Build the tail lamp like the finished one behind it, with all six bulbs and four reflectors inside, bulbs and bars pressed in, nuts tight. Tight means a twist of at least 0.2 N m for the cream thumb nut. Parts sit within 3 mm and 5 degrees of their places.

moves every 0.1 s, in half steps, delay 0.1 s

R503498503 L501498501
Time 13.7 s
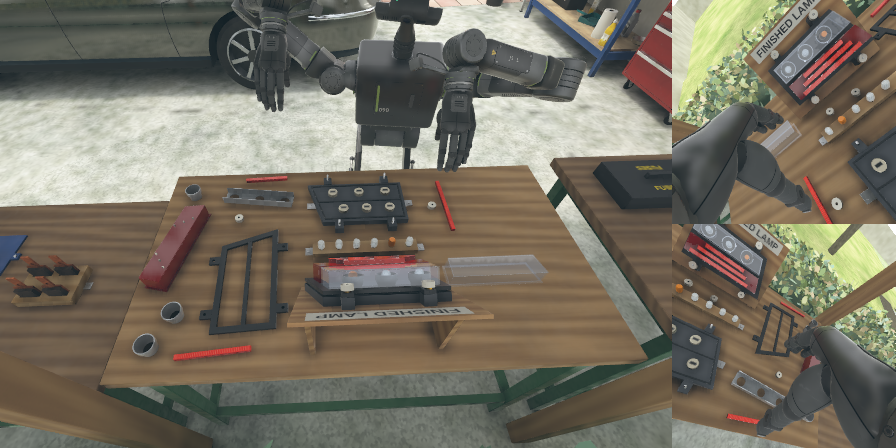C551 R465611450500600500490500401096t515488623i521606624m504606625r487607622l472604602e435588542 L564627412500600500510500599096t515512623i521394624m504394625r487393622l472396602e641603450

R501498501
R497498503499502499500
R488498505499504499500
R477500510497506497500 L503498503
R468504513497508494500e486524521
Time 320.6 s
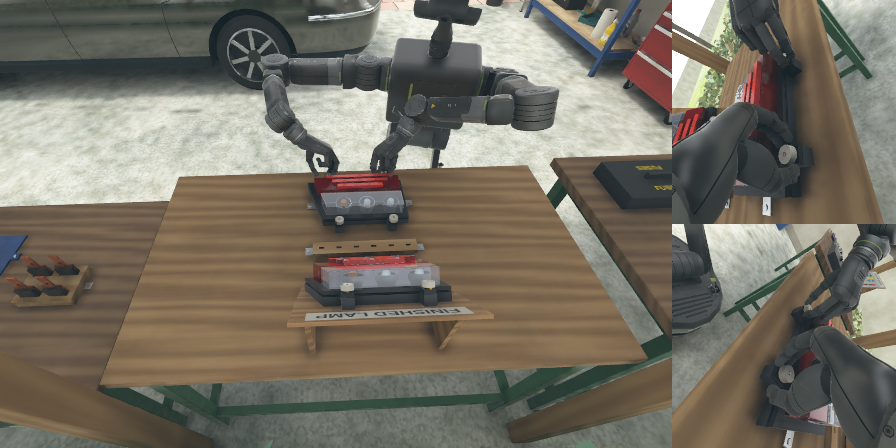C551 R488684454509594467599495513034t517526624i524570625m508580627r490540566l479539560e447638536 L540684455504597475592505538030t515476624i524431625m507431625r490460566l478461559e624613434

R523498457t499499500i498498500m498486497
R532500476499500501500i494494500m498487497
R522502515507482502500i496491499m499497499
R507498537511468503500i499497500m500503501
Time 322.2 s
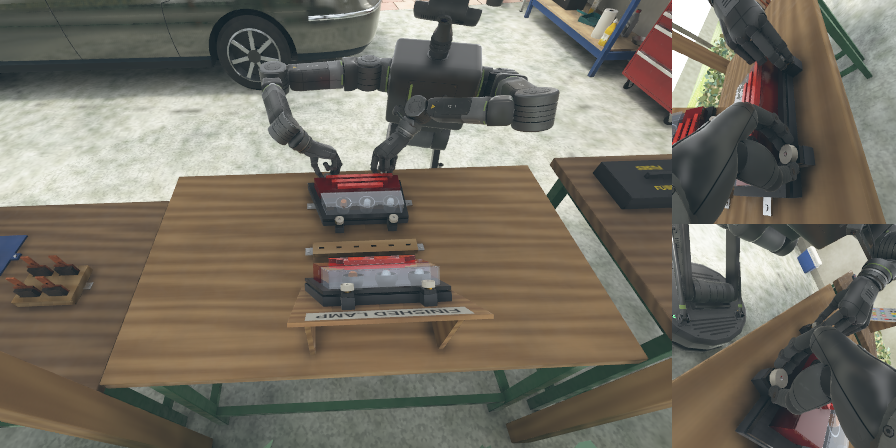C551 R492683453514597480592495539021t515528625i524564625m506565625r490540566l479539560e448638524 L540684454504597476592505538022t515473624i524435625m507436625r490460566l478461559e624613434

Ri500495500m499500500 Li500504500m500505500
Rt500502500i500499500m500499500 Li500504500m500500499
Rt501515496i499496498m500495497r500500499l500500499 Li500502500
Rt503527491i498490496m500488495r500500497l500500497 Lt501487497i499505498m499507497r500500499l500500499
Rt502525491i498489496l501500497 Lt502475492i498510496m499514495r500500497l501500497
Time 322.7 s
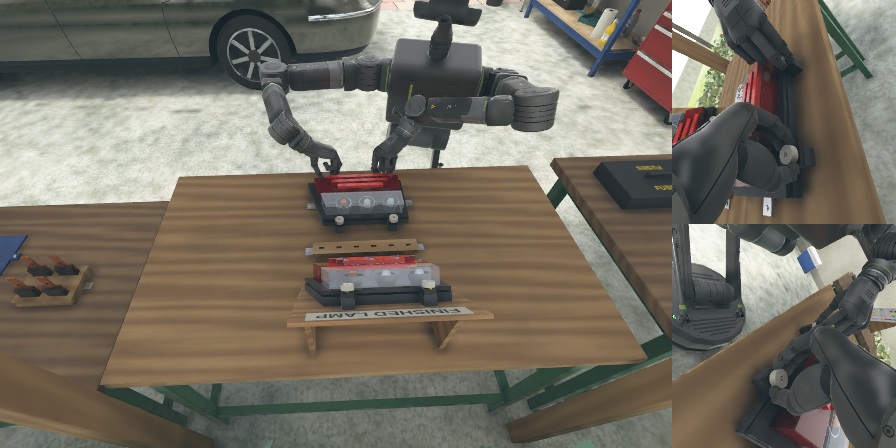C551 R492683453514597480592495539018t515530624i524562625m506563625r490540566l479539559e448638524 L539684454504597476592505538022t515474624i524438625m507437625r490460566l478461559e624613434

Rt502527490i498488496m499487495r500500497 Li498510496
Rm499487494r500500497l501501497 Lt502474490i498512496m499514494r500500497
R504496502500502500500 Lr500500497l501500498
R504496502500518500500r500500497 L504498502500516500500l501500498
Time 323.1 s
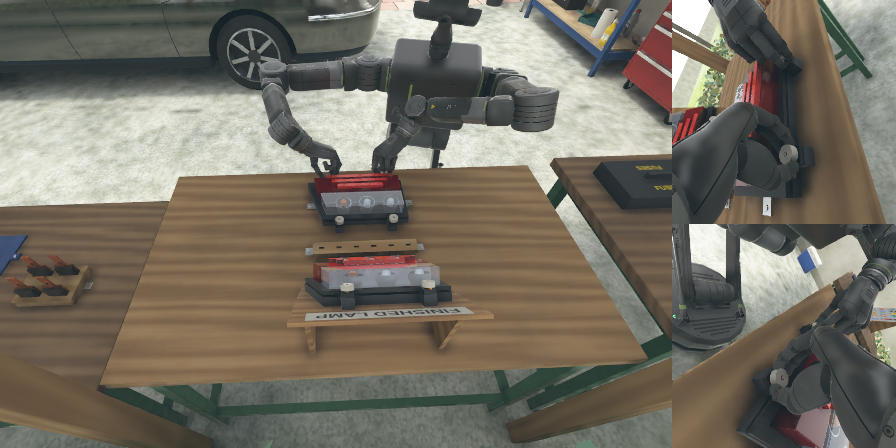C551 R492683453514597480592495539016t515531624i524561625m506563625r490540562l479540555e448638524 L540684454504597476592505538016t515471624i524439625m505439625r490460562l479461557e624613434

R503496503500538500500t503528489i497487496m499486494r500500497l500500498 L503498500500538500500t502475491r500500497l500500498
R503496503499552499500t504532486i497486494m499484493l500500498 L504498499500552500500r500500497l500500498
R501496504497556500500t506535484i497484494m499482492r500501497l500500498 L504498499500556500500e550500495
R501496504497556500500t508537482i497484493m500481490l500501498 L506498497500556500500t502471489i497514495m501515493r500499498l500499498
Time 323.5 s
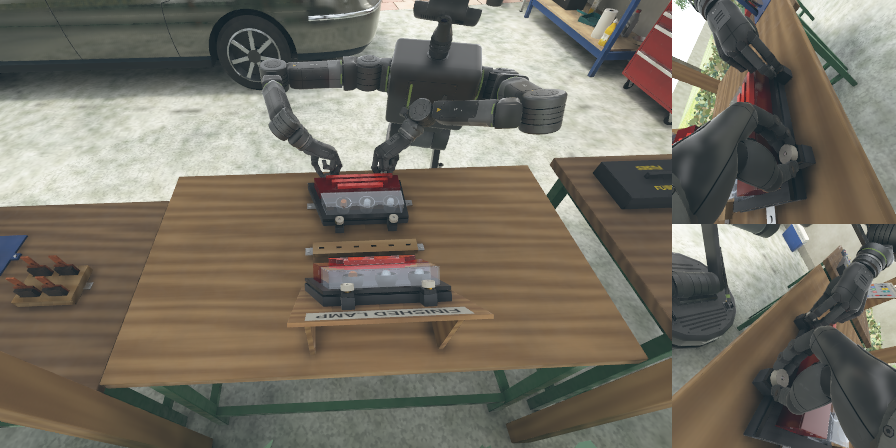C551 R492684453508597477599495514016t511531624i524560625m506563625r490540559l479540553e447638533 L540684454498597475599505513016t516470624i524439625m505440625r490460559l479461554e633614433

R501496504500556500500t510536483 L506498497500556500500t502468487i497516494m500516492
R501496504500556500500t513536483m499480490r499501499 L506500497500556500500t503465484i497518493m500518491r499499498
R501494504499556501500 L504500496500554500500m499519490r499499499l500499499
R501494504499540501500t517536483i497487495m497478490r499502499l500501500 L502498496500538500500t502466484i496518492e508488503
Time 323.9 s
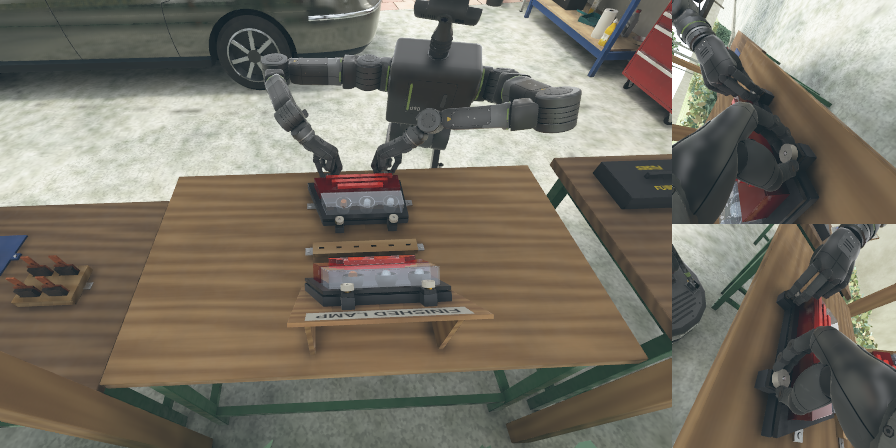C551 R492684454499597476597495476014t506532623i524558624m508565625r490541557l479541551e447638543 L540684454489597478597505475016t516469624i525439625m506439625r490459557l479460552e639612433

R500494503499520501500 L501498499500518500500r500498499l500499499
Rt520536482m497478489 L501498499
hold
Rt522537482m497477489
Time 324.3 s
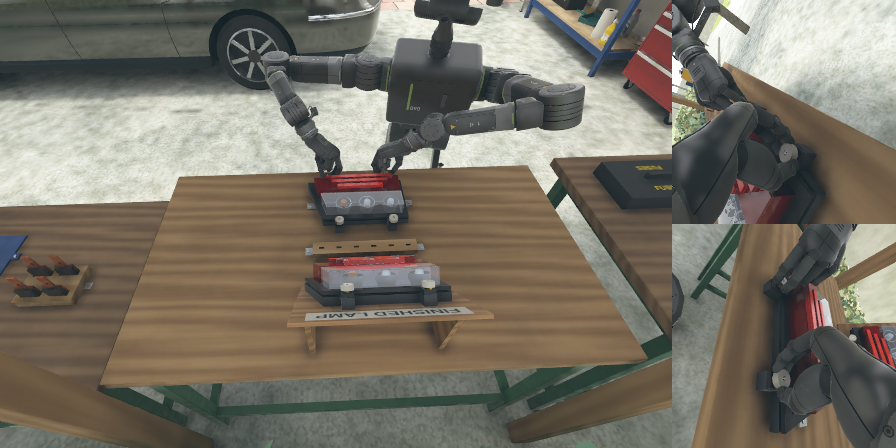C551 R492684454496597475593495464013t505533623i524557624m504565625r490543556l478542551e447638545 L540684454487597480593505463015t517469624i524438625m504441625r490458556l478459551e639611434

Rt514523492i498492497m503485494 Lt500479493i498512496m501511495
Rt502504499i500498499m504497499 Lt500496499i500502499m500502499
Rt498499500i500500499m502501500 Lt500501500i500499500m500499500
Rt499498500i499500500m501502500 Lt500501500i500498500m500499500
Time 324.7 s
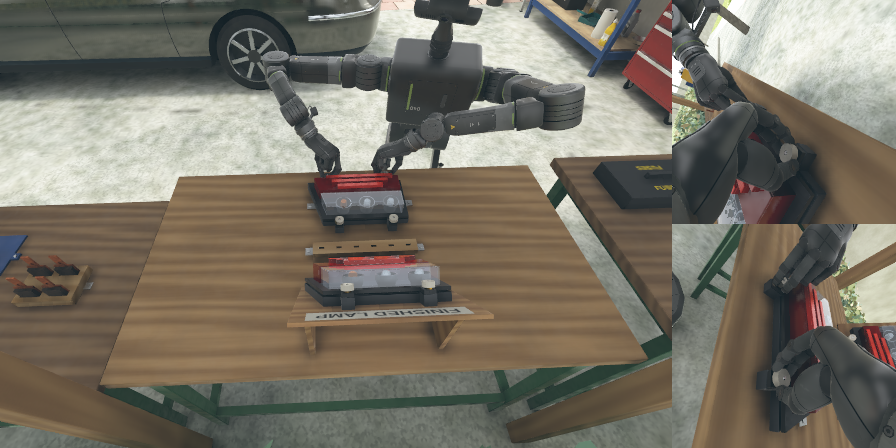C551 R492684454496597475593495464015t506532623i525559624m504565626r490543556l478542551e447638545 L540684454486597480593505463017t517470624i525437625m504440625r490457556l478459551e639611434

Rt500498500i499501500m501502500 Lt499501500i499498500m500498500
Rt500497500i499501500m501502500 Lt499502500i500498500m500498500
Rt503492500i500507500m501505499r500499502l500499502 Lt498505500i499494500m500492500r500501502l500501501
Rt506494501i500509500m502505499r501497504l501498503 Lt498505500i499494500m501493500r500503504l500501503
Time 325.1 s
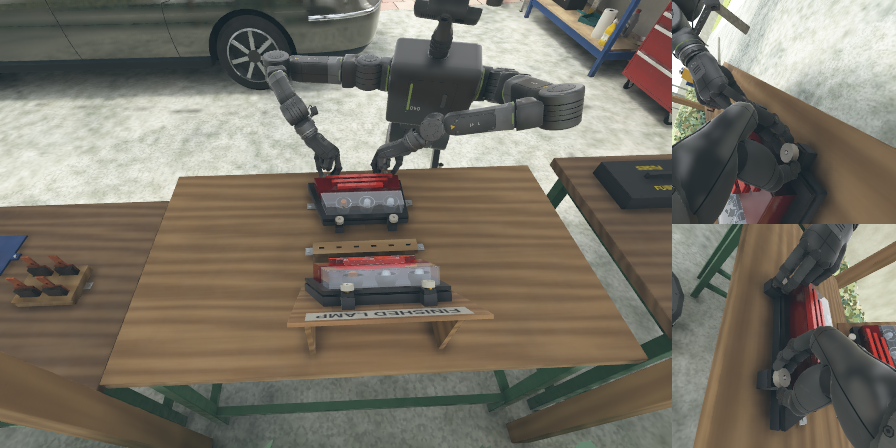C551 R492683454495597475593495464021t505529623i525561624m505569626r490543556l478542551e447638545 L540684454487597479593505463022t517473624i524434625m504438625r490457556l478459551e639611434

Rt507496501i499510501m502504499r500498506l501498506 Lt498503500i499497500m502494500r500502506l501503504
R503498500t506499501i499505501m501499500r500499504l500499504 Lt499500500r500501504l501501505
R501498501500492500500i499501501m500497500 L503498503499494501500
R500498500500472500500t503500500i500498500m500496500r500500502l500500502e499502496 L503500506493476501500i500501500r500500502l500500503e492510497
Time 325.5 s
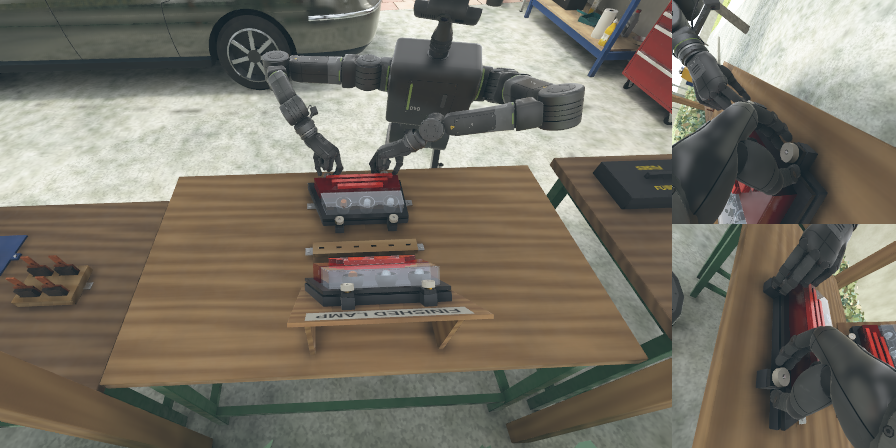C551 R492683454495597475593495464033t513524624i524571625m506572625r490540562l478540556e447638545 L540684454487597479593505463031t515476624i523430625m506431625r490460562l479461556e639611434

R497498500500450500500r500500502 L503502503489460502500r500500502
R499500496501428501500r500500502e495492432 L499500487484450504500r500500502l500500502
R500498494501414501500r500500502l501500501 L503498473486454505500r500500502
R502496493501408501500r500500502l501500501 L518498478491472502500r500500502
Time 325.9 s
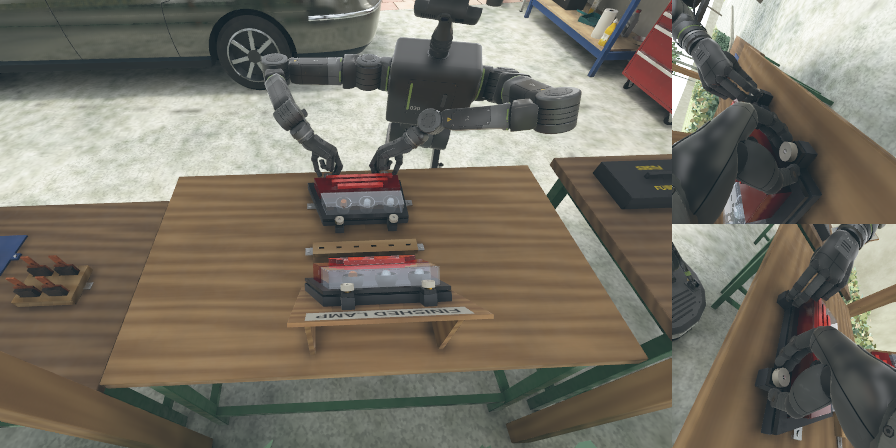C551 R492684454505597476600495501030t515524624i524569625m506570625r490540564l478540558e447637533 L540684452492595469599504489030t516475624i523431625m506431625r490460564l478461559e636615433

R503498494500420500500 L533500492
R504498496500452500500l500499501 L530502516t498503501r500500501
L521502538500500500500t498505502
L513502556t498505501i500508499
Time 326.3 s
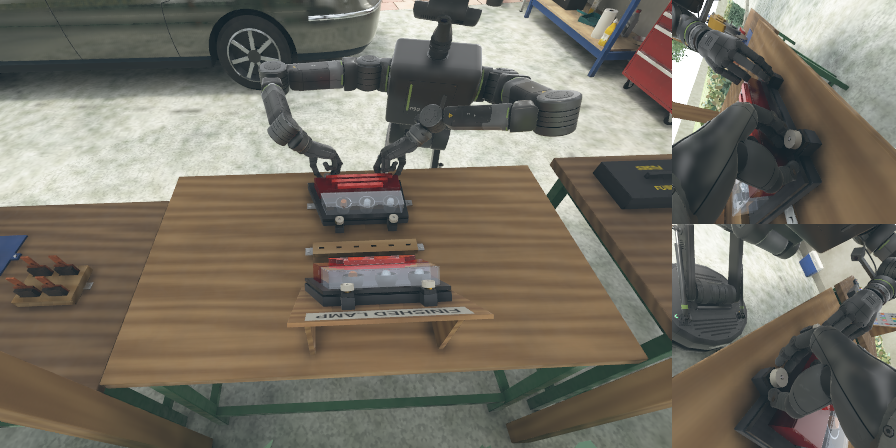C551 R492684452515597480590495544030t515524624i524569625m506569625r490540566l479539559e448637522 L544684451494594466600506497032t515474624i523423626m506431625r490460566l478461559e638615432

L500502559t499502500i501512498
L468502542t500500499i500514498m501506498e442494504
L446500512t501499500i500505500m501511498
R501498499500498500500 L453498478i500499501m501505499
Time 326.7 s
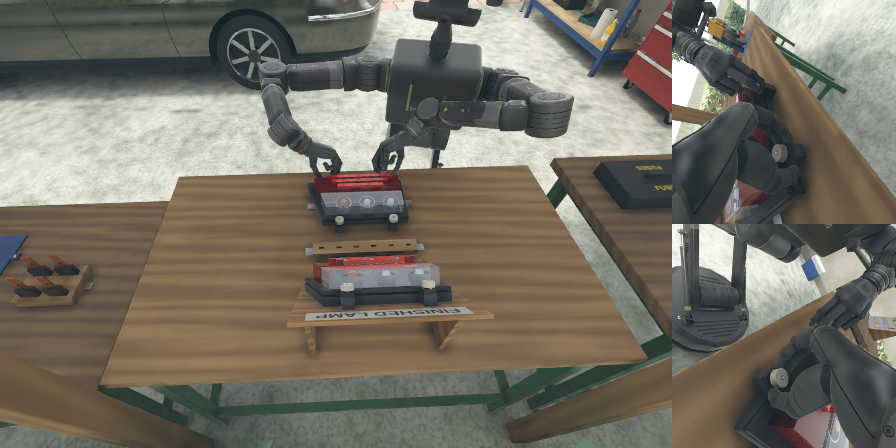C551 R492683453515597480590495544030t515524624i524569625m506569625r490540566l478539560e448637522 L540684460494594466600506497030t514477624i524434625m506429625r490460566l478461559e628615433

L476500459i500497501m501501500
R503498500 L494500446m500499500
L503502441t493494499
L521506451t487492499i500499500
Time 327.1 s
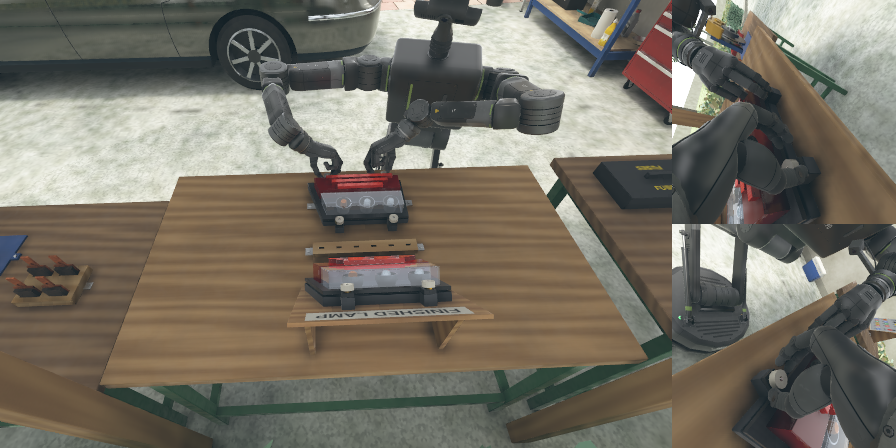C551 R492683453515597480589495545030t515524624i524569625m506569625r490540566l478539560e448637522 L535683455494594467600505497036t530482625i524432626m506431625r490460566l478461559e629615433

L531508472499494501500t483489499
L526502514506474503500t487488498
L513498529508452503500t485493498e467502500
L503494527513442505500t488497499e446502506
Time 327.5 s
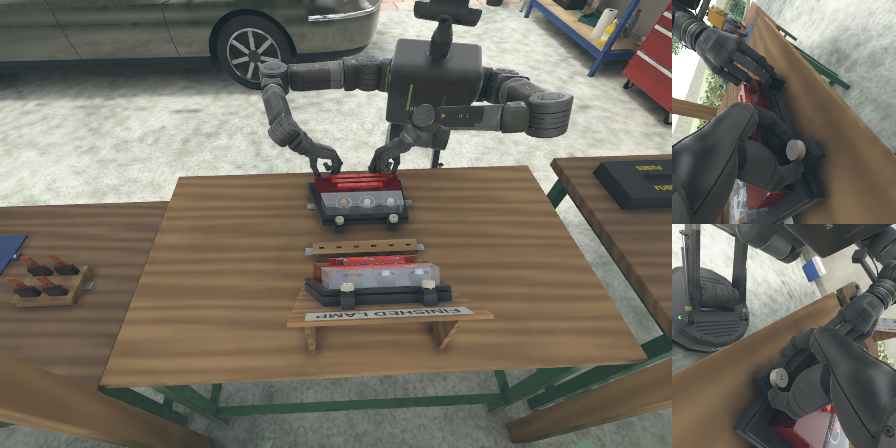C551 R492684452515597481589495545030t515524624i524569625m506569625r490540566l478539560e448637522 L540684452498595469599505509026t515472624i524431626m506431625r490460566l478461559e630617432

L501494513513448502500t500503501e454500506
L501496504508468500500t505504501e477500502
L501498501503488500500t508504501
Lt506503501
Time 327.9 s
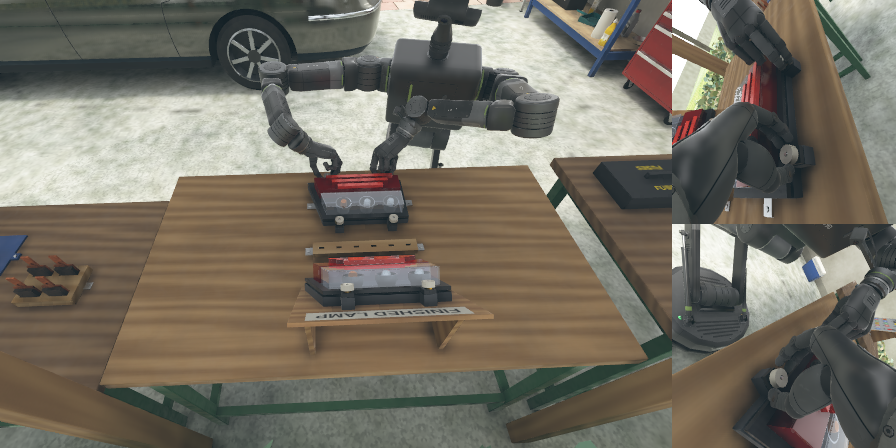C551 R492683453515597480589495545030t515524624i524569625m506569625r490540566l478539560e448637522 L540684454505597476592505538028t511474624i524431626m506431625r490460566l478461559e625616433

hold
Rm500499500 Lt501499500i500502500m500501500
Rt500504500i500495500m500495500 Lt500494500i500506500m500505500
hold
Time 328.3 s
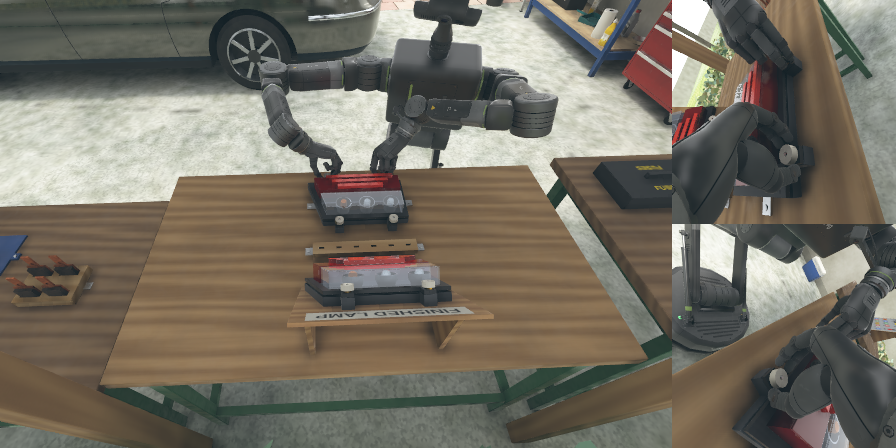C551 R492683453515597480589495545029t515525624i524568625m506568625r490540566l478539560e448637522 L540684454505597476592505538027t515474624i524433626m506432625r490460566l478461559e625616433

Ri500495500m500495500 Lt500495500i500506500m500505500
Rt500503500i500495500m500495500 Lt500501500i500506500m500505500
Rt500499500i500495500m500495500 Li500506499m500505500
Ri500495500m500499500 Lt500489497i499505498m500504498
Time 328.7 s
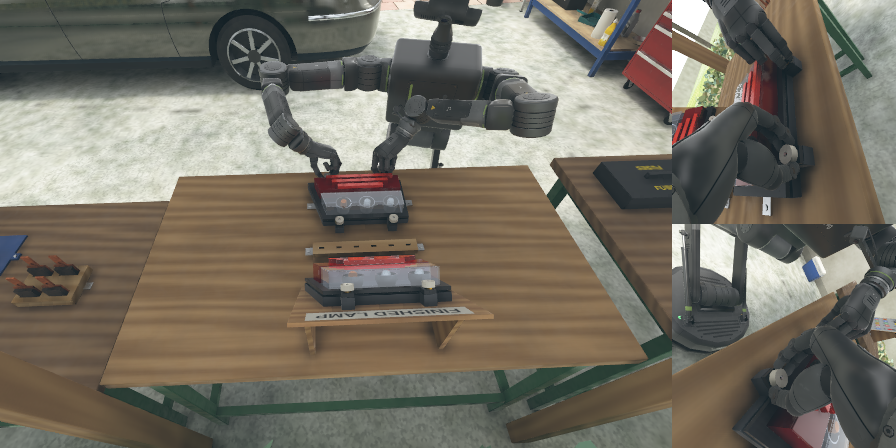C551 R492683453515597480589495545021t515527624i524562626m506563626r490540566l478539560e448637522 L539684454505597476592505538020t515474625i524439626m506438626r490460566l478461559e625616433

Rt501510498i499496499m500495498 L504498502t502473490i498511495m500509495r500500497l501500498
Rt502525492i498489495m499489494r500500497l501501498 Lt504461483i497517493m499515492
Rt504537484i497483492m499482491 Lt505462482i497519492m499517491r500500497l501500497
Rt504536484i497482492m499482491r500500497l501501497 Lt504463483i496519492r500500497
Rt503533486i497483493m499483492r500500497l501500497 Lr500500497l500500498
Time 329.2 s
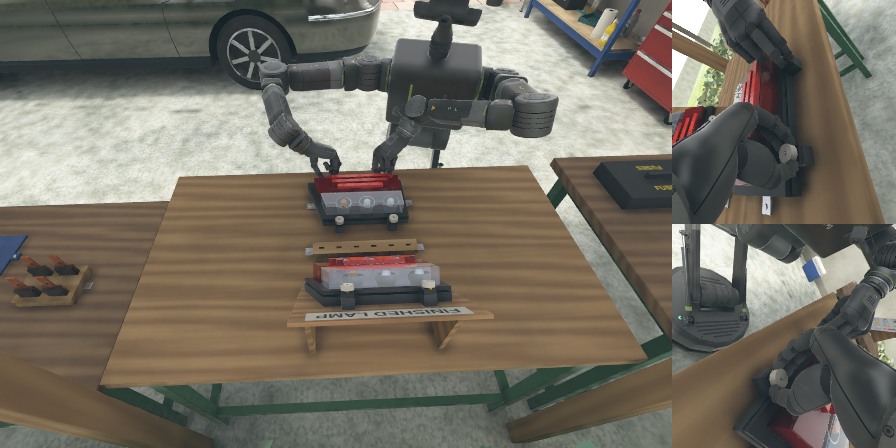C551 R492683453515597480589495545016t516530624i524561625m507562625r490540563l479540558e448637522 L540684454505597476592505538015t516469624i526439625m505438625r490460563l479461557e625616433

R501496501500502500500t502535485i496482493m498481491 Lr500500497l500500498
R503498503500516500500t502535484r500500497l500500498 L503496500500516500500r500500497l500499498
R501498504500538500500r500500497l500500498 L503496500500536500500
R501496504500556500500t503533485i497483493m501482491l500500498 L504496499499552501500m500516492r500499497l500499498
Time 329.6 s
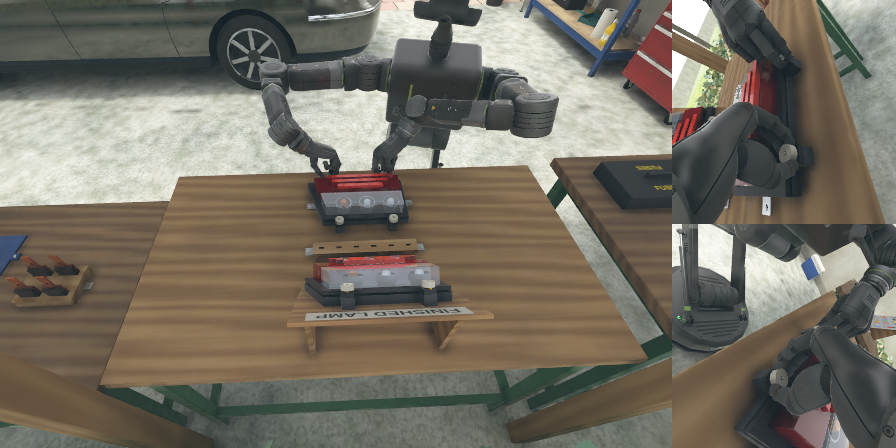C551 R492684453514597480592495538016t514530624i524560625m504562625r490540560l479540555e447637525 L540684454503597476595505532016t515469624i524439625m505438624r490460559l479460554e628617432

R501496504500562500500t506535484i497482493m501480490r500501497l500501498 L504496499499556501500e553498495
R501496504499562501500i497484493l500501498 L504498499500558500500
R500496506499562501500t510535484 L503498497500556500500i496520492r499499499l500499498
R500496506497562500500t512535484i497486494m500478489r500501499l500501499 L504498496500556500500
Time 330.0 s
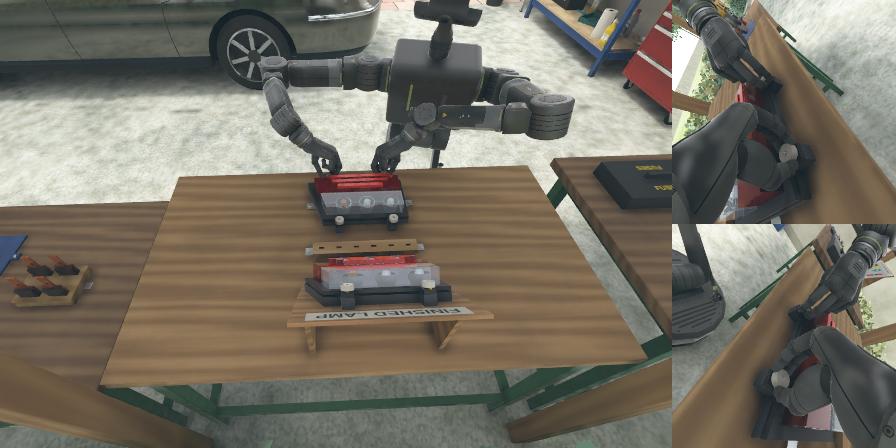C551 R492684454504597476600495499014t508531623i524558624m504563626r490541557l478541552e447638537 L540684454494597476600505495016t516469624i525439625m506438625r490459557l479459552e637617432

R501496507499562499500 L504498496500556500500
R503494506499546499500 L503498497500542500500r500498499
R501494504t516532485m506478489r499501499l500501499 L501498499
R498494504499508501500 L501498499499506501500
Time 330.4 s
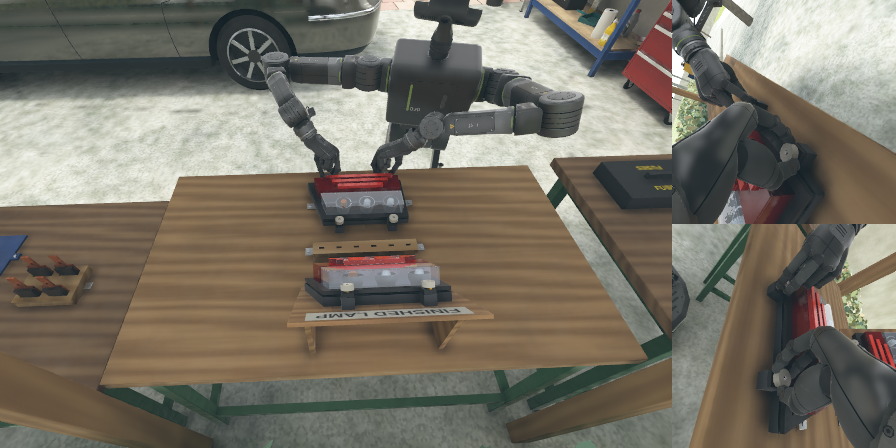C551 R492684454497597475594494465011t505533622i525556624m499563625r490542557l478541551e447639545 L540684454487597480593505464016t518469624i525438626m506439625r490458556l478458551e640616432

Rt519533484m503477487r500501499 Le499496501
Ri495487494m496477488
hold
Rt513522492i497491496m497482492 Lt499476491i496515495m499511495
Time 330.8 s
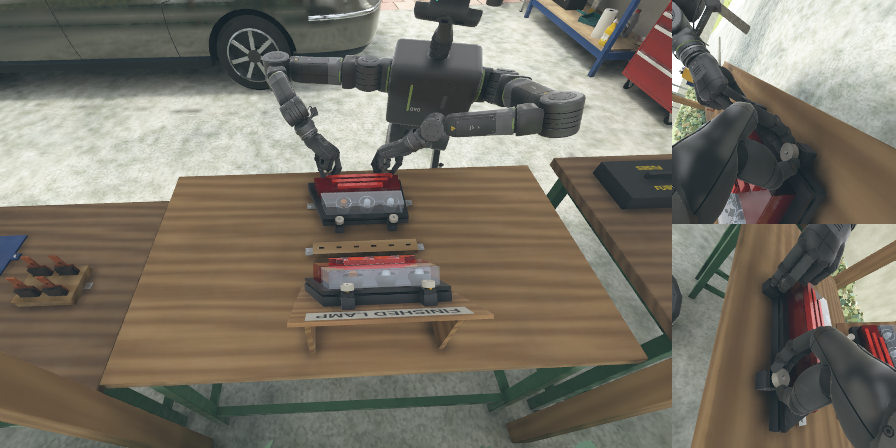C551 R492684454496597475593494463013t507533622i525557624m509565627r490543556l478542551e447639545 L540684454487597480593505463016t519469624i525438626m506439625r490457556l478458551e640615432

Rt503505499i500497499m499495498 Lt500494498i499503499m500503499
R500496506t500499500i501500500m500499500 Lt500501500i500499500m500499500
Rt500498500i500501500m501500500 Lt500501500i501498500m500499500
Rt500497500i500502500m501500499 Lt500501500i500498500m500498500
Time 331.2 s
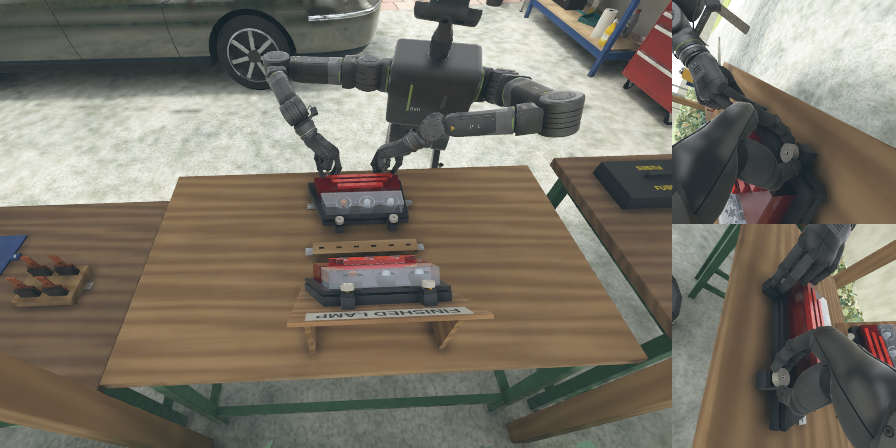C551 R492683454496597475593494463016t506532623i527558624m509568628r490543556l478542551e447639546 L540684454486597479593505463020t519471624i526436626m506437625r490457556l478458551e640615432

Rt500497500i500502500m501500499 Lt499501500i500497500m500498500
Rt503493500i499508500m500503498r500499502l500499501 Lt498505500i499493500m500494500r500501502l500501501
Rt506494501i499510501m498502498r500498506l501497503 Lt496505500i499495500m500495500r500503503l501502505
Rt507495502i498510501m498501498r500499505l501498506 Li499498500r500502506l500501504
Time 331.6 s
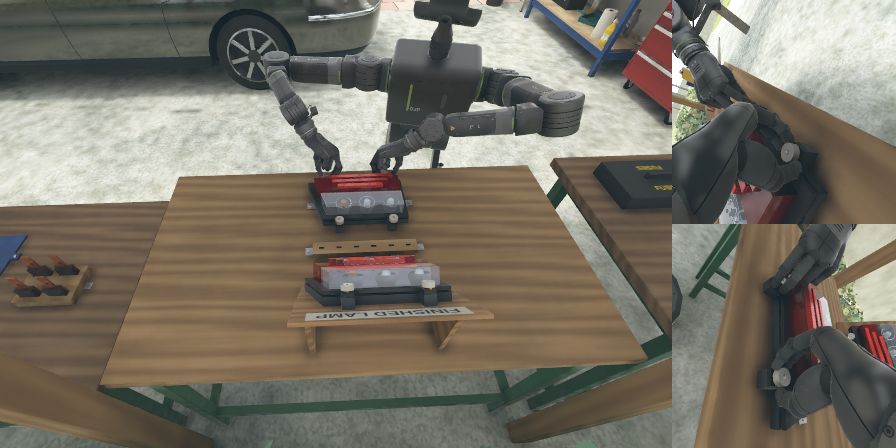C551 R492683454496597475593494463028t509526623i526565624m509572626r490541558l478541552e447639546 L540684454486597479593505463029t518475624i525430626m506432625r490458557l478460552e640615432

Ri498504501m497499499r500499503l501499504 L503498503t498501500r500501504l501502504
Rt503500501m498498500r500499505l500500502 L503500503500494500500l500501504
Rr500499505l500500502 L503502506494478500500t499499500r500500502l501501504e493512495
L503502503489460502500r500500502l500499503
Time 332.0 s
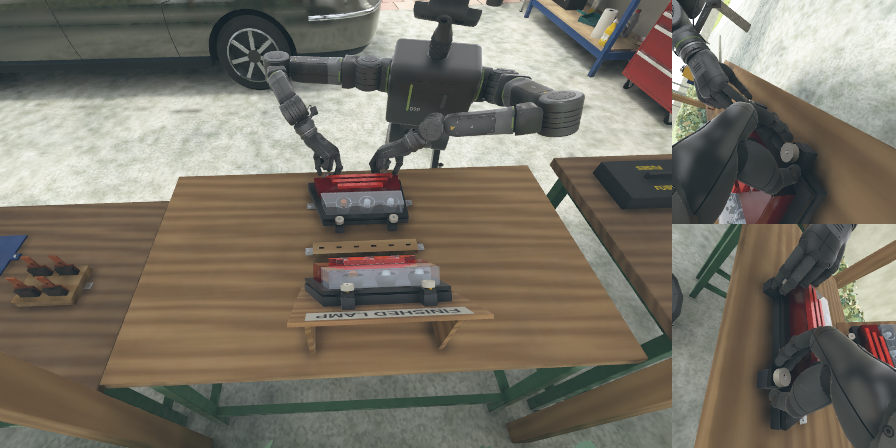C551 R492683454496597475593495463031t514524624i524569625m506571625r490540564l478540556e447639546 L540684454488597477595504468030t515476624i524431626m506431625r490459562l478461558e639616432

Rt501500500 L499500487484450504500r500500502l501500502
Rl500500502 L504496475486454505500i499500499r500500502l500500501
L518496478490470504500r500500502
L533498492t495502500r500500502
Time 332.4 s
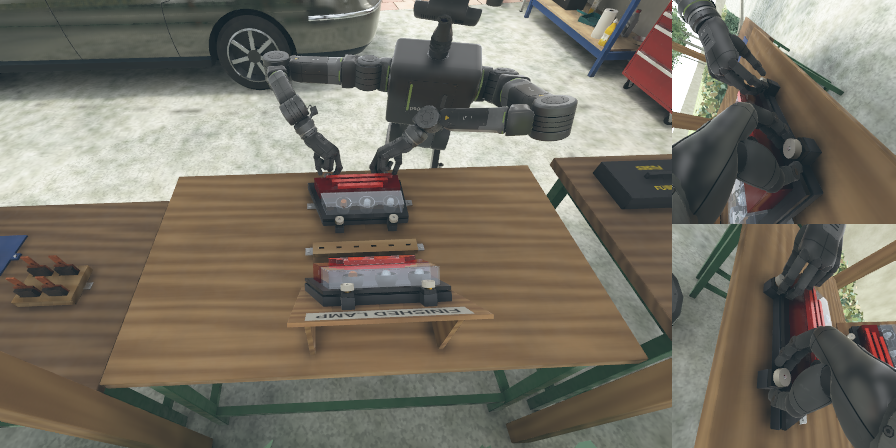C551 R492683455496597475593494463031t515524624i524569625m506571626r490540566l478540559e447639546 L541684451494594467600505496026t521472624i524431625m506431625r490460565l478461560e637618432

L531500513t492504501
Rm500498499l501499501 L521500532t490506501i500504500
L513502553t493505501i500510499
Rm500499500 L499500558t499502500i501514499
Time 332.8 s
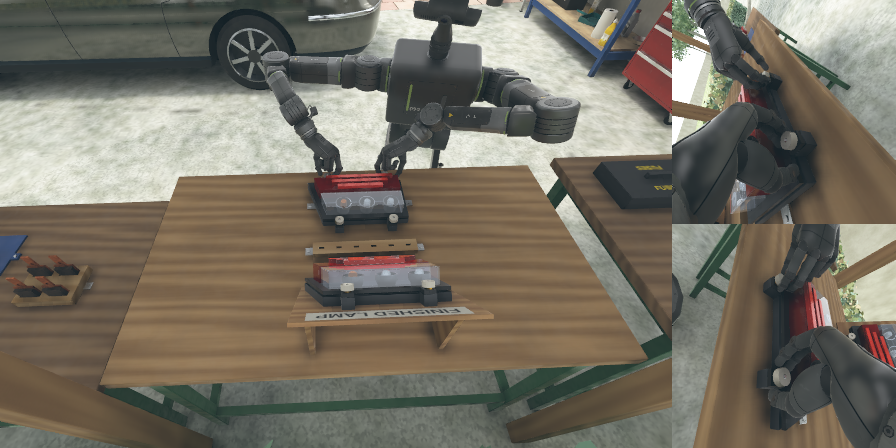C551 R492684454496597475593495463030t515524624i524569625m506570625r490540566l479539560e447639546 L544684454494593465600506499038t512476625i523420626m505427626r490460566l478461560e637619431

L468500548t502500500i500516498
L444500524t503499500i499513498m501509498
L453498484i500501500m501506499
L478500458i500496501m500501500e499498501
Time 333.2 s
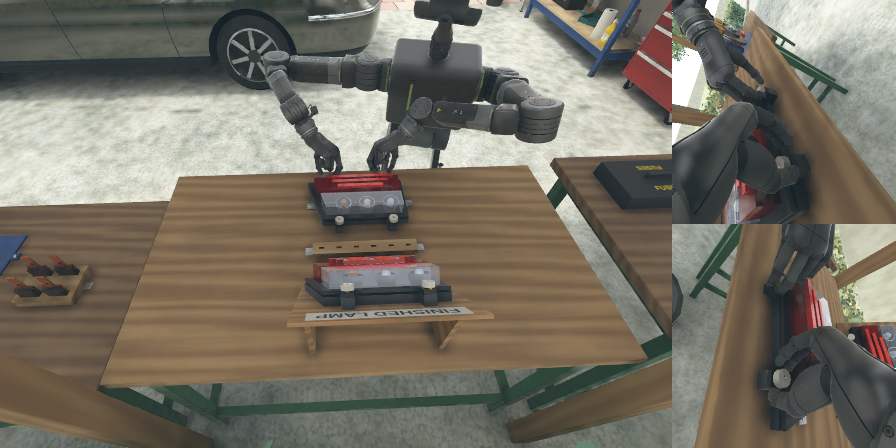C551 R492683455496597475593495463031t515524624i524569625m506571626r490540566l479539560e448639546 L536684459494594466600505497030t516479625i523436625m506432625r490460566l478461560e627620432

L496500445t500497499e518496499
L503502441t494494499i500497500
L521506451t490493500m500499500
Rm500499499 L533508468499494501500t484492500i500499500
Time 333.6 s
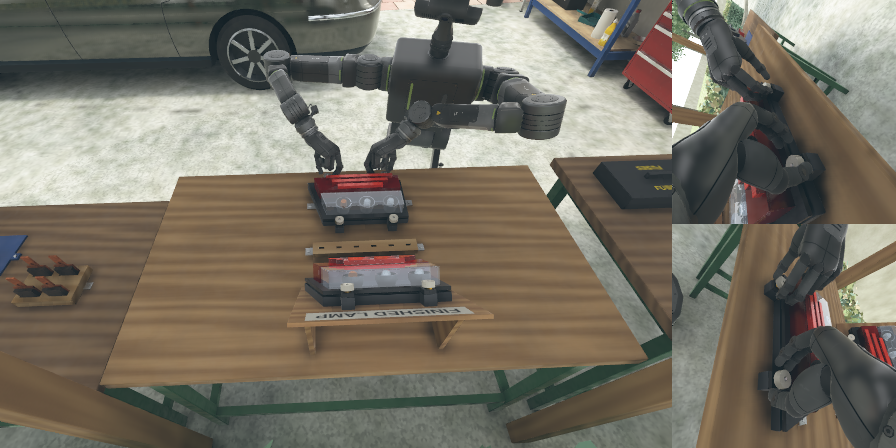C551 R492683455496597475593494463031t515524624i524569625m506571626r490540566l479539560e448639546 L537683452495594467600504498036t531483624i524431625m506431625r490460566l478461560e632618432

Rm500498499 L525504501506474503500t483489499
L511498530511454503500t485494498
L501494528514442503500t487498499e449500503
Rm500500501 L499494511511448503500t498502500
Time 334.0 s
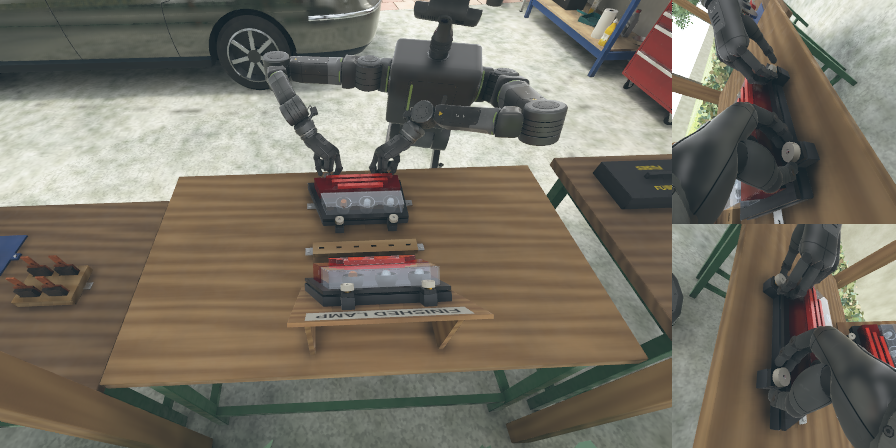C551 R492684454496597475593495463030t515524624i524569625m506570625r490540566l479539560e447639546 L540684454501596472597506524026t509472623i524431626m506431625r490459566l478461560e628620431

L501496501507468502500t503503501
Rm500499500 L503498500503488500500t506504501
Lt504502501
Rm500499499
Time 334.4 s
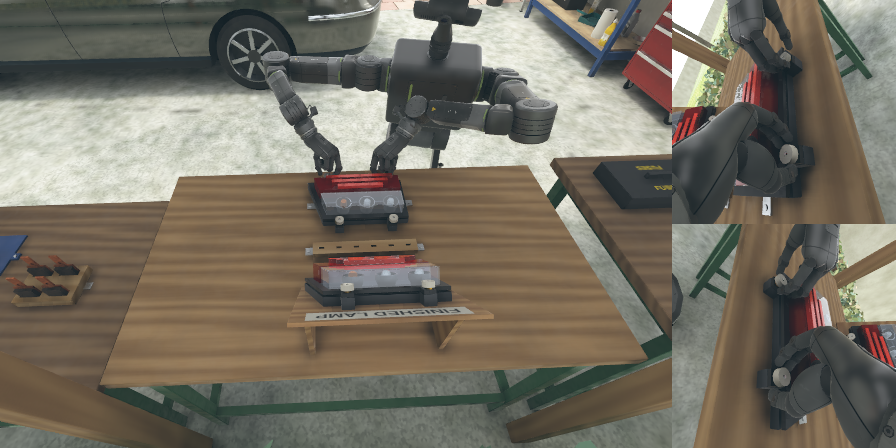C551 R492683454496597475593495463030t515524624i524569625m506570626r490540566l479539560e447639546 L540684454504597476592505538030t514475624i524431626m506431625r490459566l478461560e625620432

hold
Lt501500500
Lt501495500i500504500m500504500
Lt501494500i500505500m500505500
Li500506500m500505500
Lt500500499i500506500m500505500
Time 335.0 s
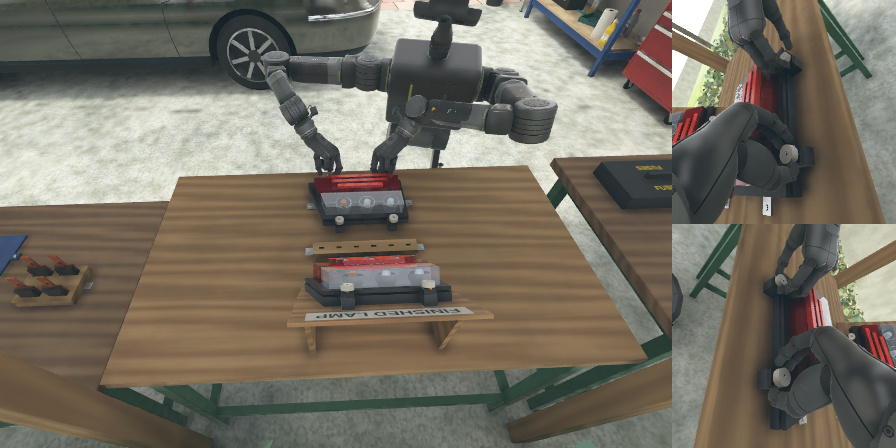C551 R492683454496597475593495463030t515524624i524569625m506570625r490540566l479539560e447639546 L540684454505597476592505538023t515473625i524434626m506435625r490459566l478461560e625620432

Lt500501500i500506500m500505500
Li500501500m500503500
Lt501487497i499505498m500504498r500500499l501500499
Lt503471490i498511495m500510494r500500497l501499498
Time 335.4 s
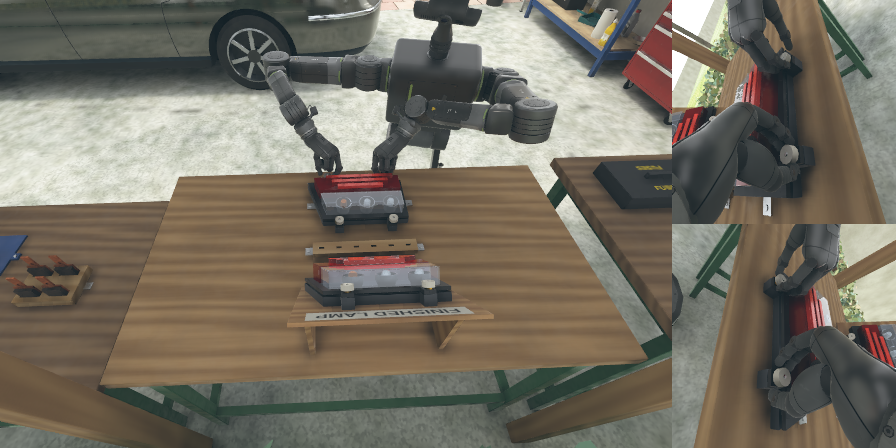C551 R492683454496597475593495463030t515524624i524569625m506570625r490540566l479539560e447639546 L540684454504597476592505538020t515473625i524438626m506438626r490460566l479461559e625620432

Lt505460482i497518492m499516491l501500497
Li497519492m499517491r500500497
Rm500498500 Lt504463483r500500497l500500498
Ll501500498
L501498501500506500500r500500497l501499498
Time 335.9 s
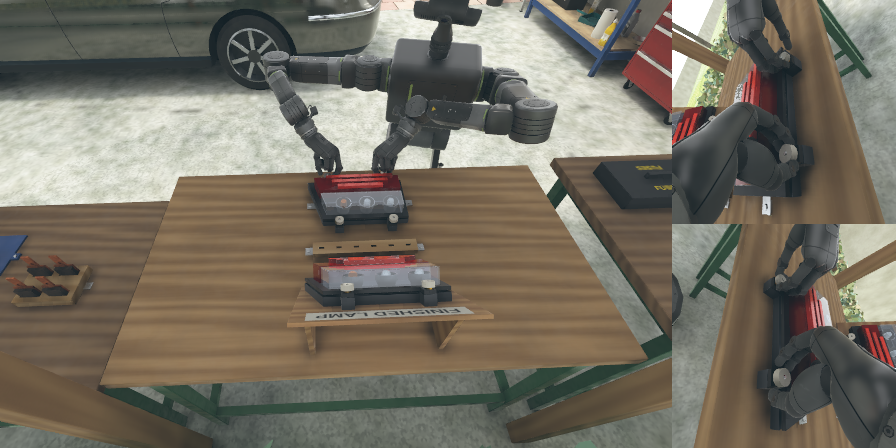C551 R492683454496597475593495463030t515524624i524569625m506570625r490540566l479539560e447639546 L540684454505597476592505538016t516470624i524439625m507438625r490460562l479461556e625620432

L503498500500526500500l500499498
L504498499500544500500
L504498499499554501500t502463483r500499497l500500498
Rm500499499 L504498499499556501500
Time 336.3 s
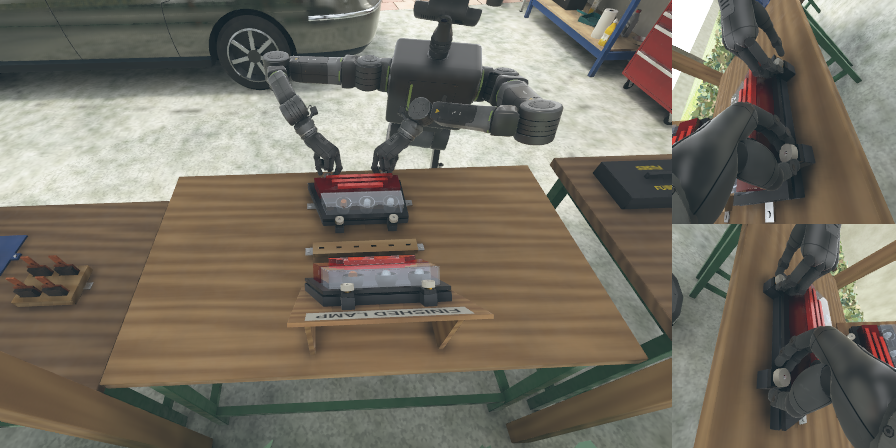C551 R492683454496597475593495463030t515524624i524569625m506570626r490540566l479539560e447639546 L540684454500597476598505519016t519470624i524438625m507439625r490460559l479460554e632621431

L504498499500558500500t498463483i497520492m499516492l500499498e545494499
L503500500501558501500
L503498503501558501500t499465483i496522491m499514493r499499499
L504498504500550500500
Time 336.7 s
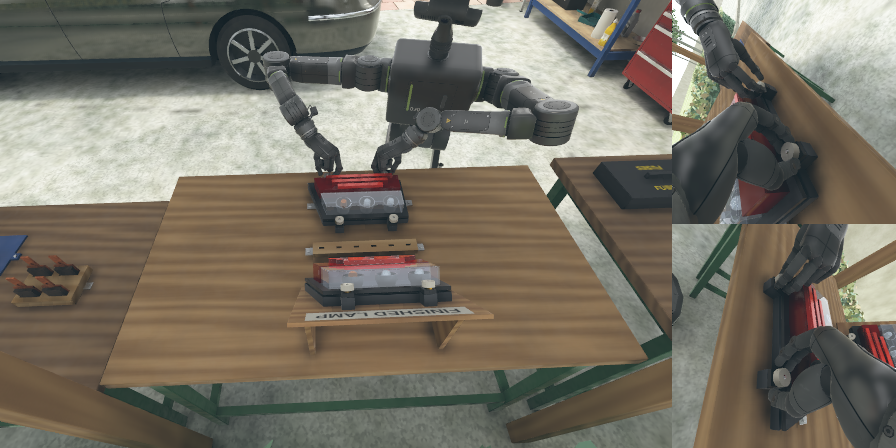C551 R492684454496597475593495463030t515524624i524569625m506570625r490540566l479539560e447639546 L540684453491597477598505481015t519469624i525437626m507442624r490459557l478459552e640620431

L504498504500532500500e507494502
Lt497465484i498523491m499512494r500499499l500499499
Rm500499500
Lt495466484
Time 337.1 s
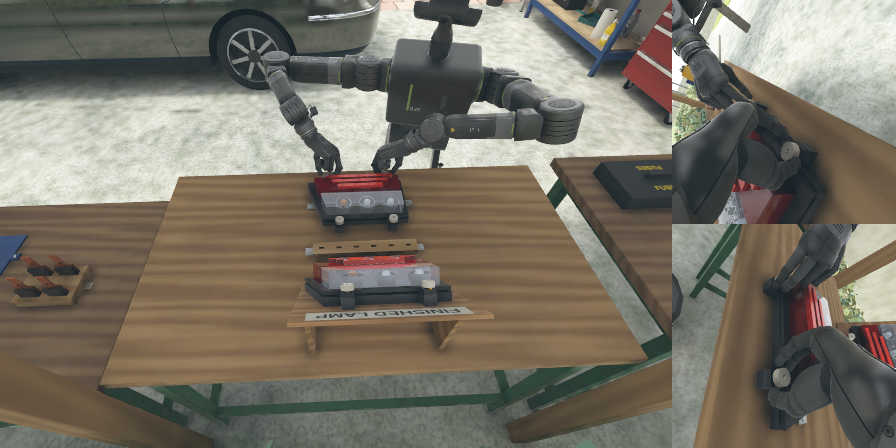C551 R492683454496597475593495463030t515524624i524569625m506570625r490540566l479539560e447639546 L540684453487597480593505464015t520468624i524436626m506442624r490458556l478458551e641619431

L503498506t498469487i496521492m500510495
Lt497485495i498510497m500505498
Lt500501500i500499500m500499500
Li501499500
